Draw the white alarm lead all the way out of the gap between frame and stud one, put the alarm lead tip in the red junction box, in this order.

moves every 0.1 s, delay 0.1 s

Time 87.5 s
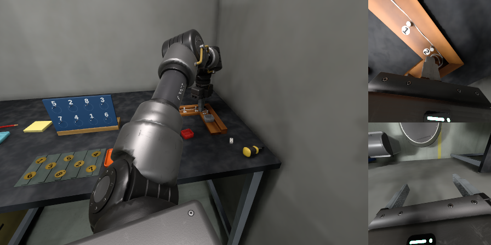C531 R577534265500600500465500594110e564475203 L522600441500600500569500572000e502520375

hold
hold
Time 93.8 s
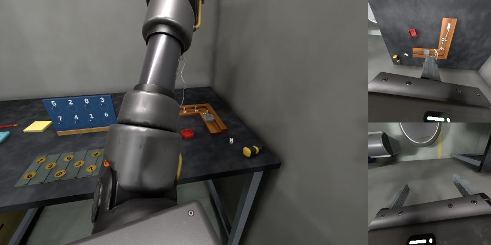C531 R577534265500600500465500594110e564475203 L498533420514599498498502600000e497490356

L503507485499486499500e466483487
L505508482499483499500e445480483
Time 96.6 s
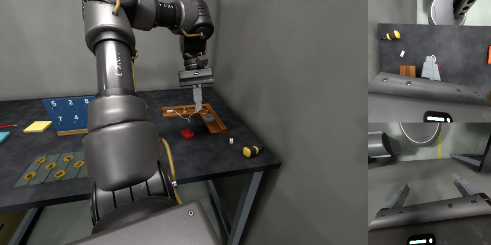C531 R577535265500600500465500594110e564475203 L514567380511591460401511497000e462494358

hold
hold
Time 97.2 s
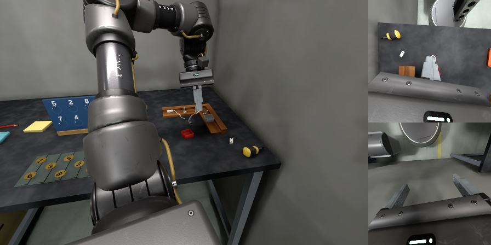C531 R577535265500600500465500594110e564475203 L514567379512591459401511495000e462495358

L499499499
hold
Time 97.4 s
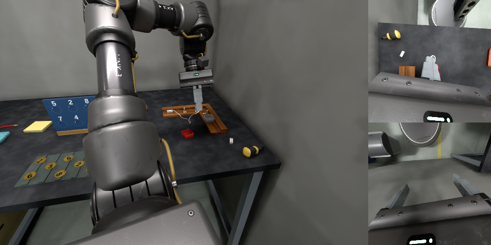C531 R577535265500600500465500594110e564475203 L514567379512591459401511495000e462494358

hold
L500501512500500497500
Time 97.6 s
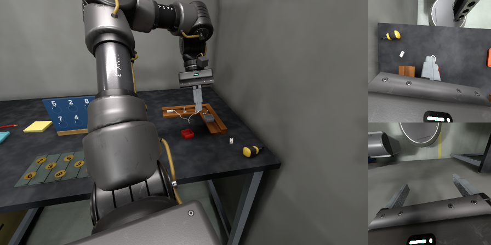C531 R577535265500600500465500594110e564475203 L514567379512591459401511495000e462494358

L500504526500499493500
L500509540500498490500
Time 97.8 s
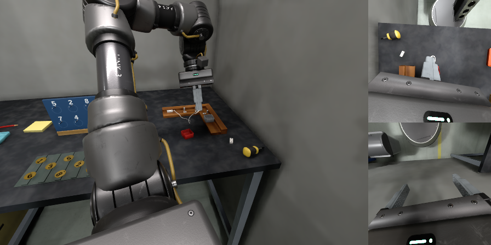C531 R577535265500600500465500594110e564475203 L514567381513591460401512495000e462495359

L499514547501497488500
L498524547501497486500
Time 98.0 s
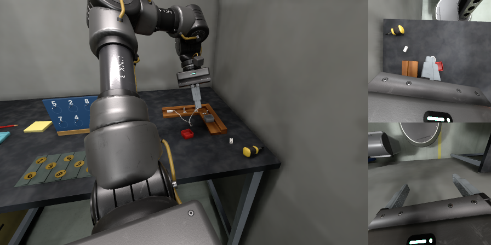C531 R577535265500600500465500594110e564475203 L514568388520589459402519494000e463497361

L497533540501497485500
L495538528501497486500
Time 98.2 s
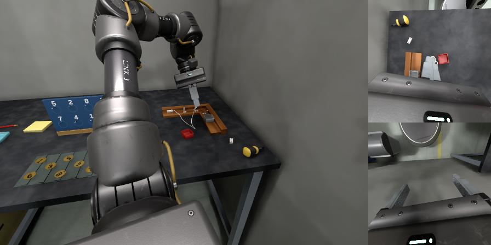C531 R577535265500600500465500594110e564475202 L514572398529587461404528492000e463502365

L494536515502496487500
L493528496501497490500e455539503
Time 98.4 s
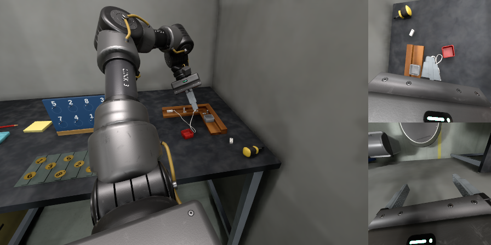C531 R577535265500600500465500594110e564475202 L513580404538584461408538490000e459511369

L493519480501498493500
L493511474501499496500
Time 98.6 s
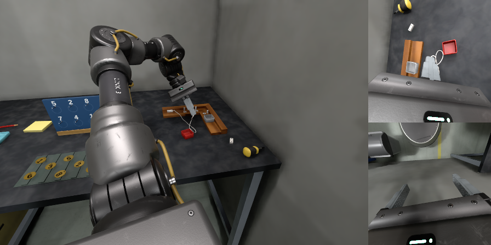C531 R577535265500600500465500594110e564475202 L511587404546581463411545488000e450520370

L494508476501500497500
L496504486
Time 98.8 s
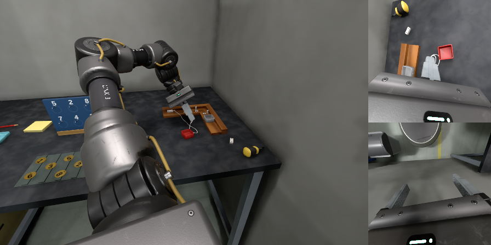C531 R577535265500600500465500594110e564476203 L510589399549580464413548488000e441525369

hold
L500500499
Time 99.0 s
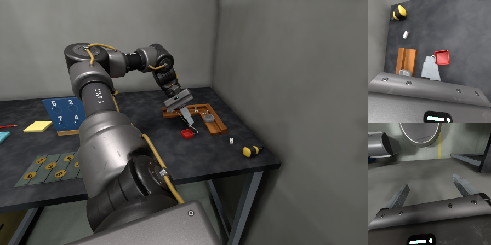C531 R577535265500600500465500594110e564475203 L509591396550579464414549488000e437528367

hold
hold
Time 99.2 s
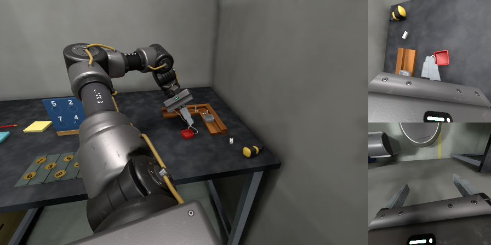C531 R577535265500600500465500594110e564475202 L509591396550579464414549488000e437527367

L500499500
hold
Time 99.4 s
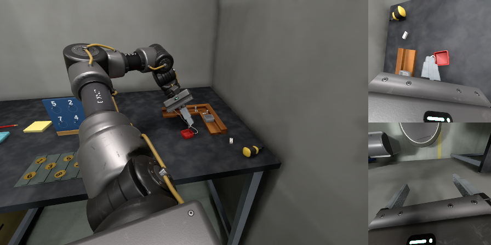C531 R577535265500600500465500594110e564475203 L509591396550579464414549488000e437527367

hold
hold
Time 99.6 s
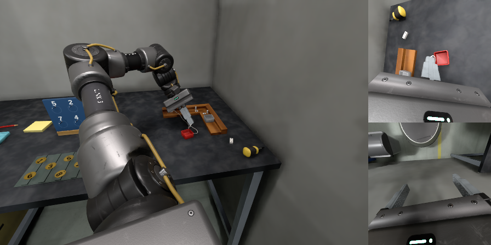C531 R577535265500600500465500594110e564475203 L509591396550579464414549488000e437527367

L496501493
L492503487
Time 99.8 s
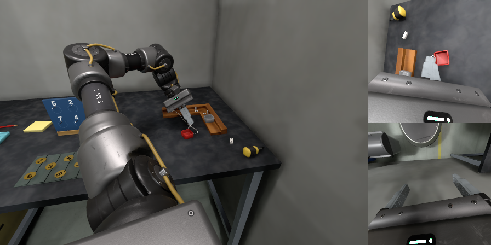C531 R577535265500600500465500594110e564475203 L509591396550579464414549488000e437527367

L492505487
L495506491
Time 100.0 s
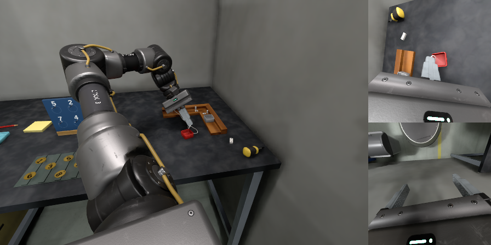C531 R577535265500600500465500594110e564475202 L508591393550579464414549488000e434528366

L498508496
L499509499
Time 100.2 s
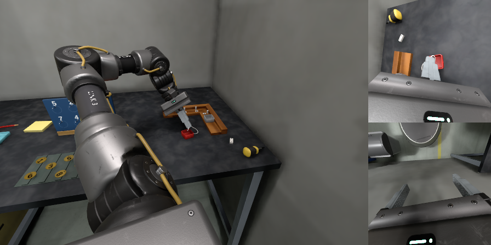C531 R577534265500600500465500594110e564476203 L507592392550579464414549488000e432529365

L500510500
L500509500
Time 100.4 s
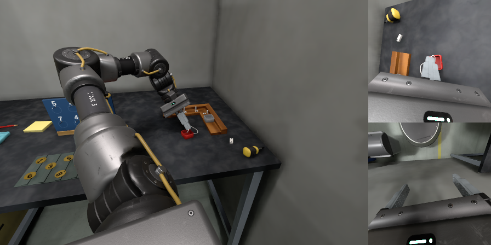C531 R577535265500600500465500594110e564475202 L506594391550579464414549488000e432529365

L500505499
hold
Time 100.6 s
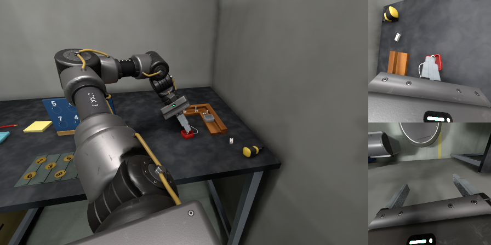C531 R577535265500600500465500594110e564475203 L506596391550579464414549488000e432530365

hold
hold
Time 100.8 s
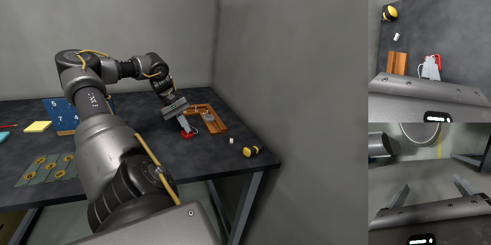C531 R577535265500600500465500594110e564475202 L506597391550579464414549488000e431531365

L500500500500500500513
hold
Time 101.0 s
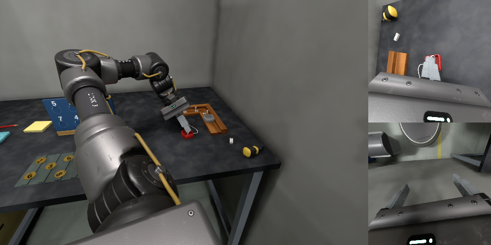C531 R577535265500600500465500594110e564475203 L506597391550579464414549488000e431531365

hold
hold
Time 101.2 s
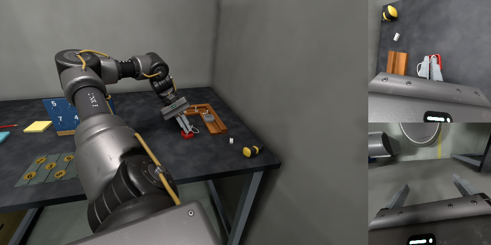C531 R577535265500600500465500594110e564475203 L506597391550579464414549488013e431531365

L497495502
L493488505
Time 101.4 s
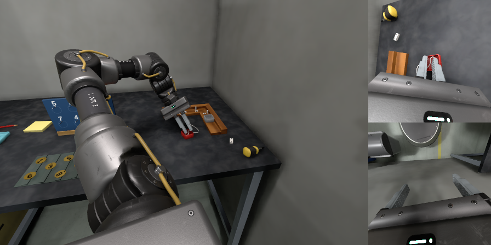C531 R577535265500600500465500594110e564475203 L506597391550579464414549488013e431531365

L489478508500500500508
L488470508
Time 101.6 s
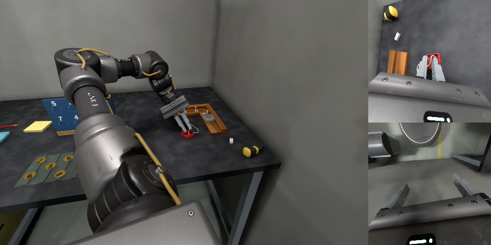C531 R577535265500600500465500594110e564475202 L505595392550579464414549488013e432529365

L491465506500500500520
L495463503
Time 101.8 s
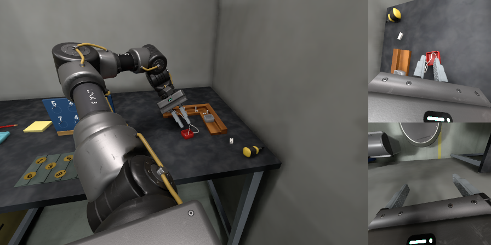C531 R577535265500600500465500594110e564475202 L502589394550579464414549488021e433525364

L499466501500500500515
L500473500
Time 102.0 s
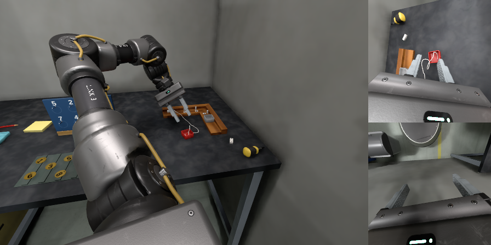C531 R577535265500600500465500594110e564475203 L501582395550579464414549488041e434520362

L500483500
L500493499
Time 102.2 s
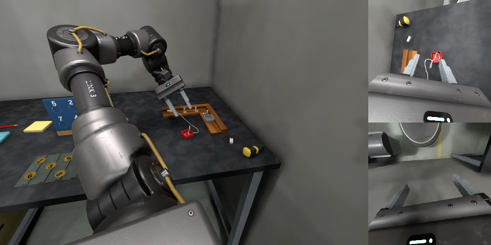C531 R577535265500600500465500594110e564475203 L501576395550579464414549488050e435516361

hold
L500500500
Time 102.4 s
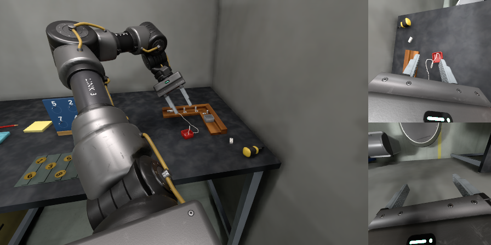C531 R577535265500600500465500594110e564475203 L501574395550579464414549488050e436515361

hold
hold
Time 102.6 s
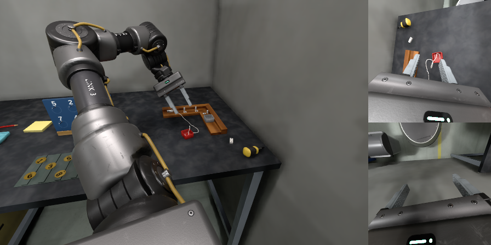C531 R577535265500600500465500594110e564475202 L501574395550579464414549488050e436515361

hold
hold
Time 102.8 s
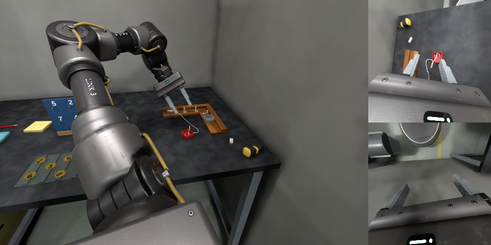C531 R577535265500600500465500594110e564475203 L501574395550579464414549488050e436515361

hold
hold
